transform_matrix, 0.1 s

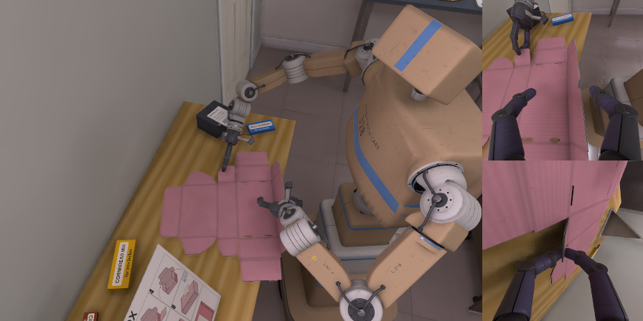R 519 -165 28, 28 76 -59, 0 62 79, 0, tips 0 -5 144, 0 8 145. L 349 35 106, 7 -75 -65, -100 -2 -9, 88, tips 0 52 146, 0 -52 147. Base. Camera 505 668 1067, -4 -64 -77, -100 5 1
right matrix: -0.959 0.003 0.282 0.519 0.224 0.616 0.755 -0.165 -0.171 0.788 -0.592 0.028; gripper: 0.000; thumb: 0.000 -0.005 0.144; index: 0.000 0.008 0.145
left matrix: -0.059 -0.995 0.075 0.349 -0.657 -0.018 -0.754 0.035 0.752 -0.093 -0.653 0.106; gripper: 0.088; thumb: 0.000 0.052 0.146; index: 0.000 -0.052 0.147
base: 0.000 0.000 0.000

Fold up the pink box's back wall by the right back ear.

right matrix: -0.959 0.003 0.282 0.519 0.224 0.617 0.755 -0.165 -0.171 0.787 -0.593 0.028; thumb: 0.000 0.022 0.126; index: 0.000 -0.034 0.113
left matrix: 0.002 -1.000 -0.003 0.387 -0.671 0.000 -0.741 0.015 0.741 0.004 -0.671 0.106; gripper: 0.087
